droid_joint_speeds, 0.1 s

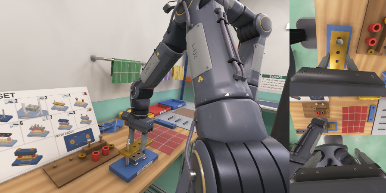R joints -26 1 20 79 -16 114 41, 283 -126 485, 0 0 -100, 0 -100 0, 110. L joints -60 51 -34 105 14 43 109, 384 -26 90, 0 0 -100, 100 -9 0, 50. Torso joints 513. Base. Camera 87 443 406, 50 -84 -20, -84 -53 9

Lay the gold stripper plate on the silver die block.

[0.00, 0.00, 0.00, 0.00, 0.00, 0.00, 0.00, 0.00, 0.03, 0.05, 0.03, 0.01, 0.02, -0.07, -0.02, 0.64, 0.000, 0.000, 0.000, 0.00]
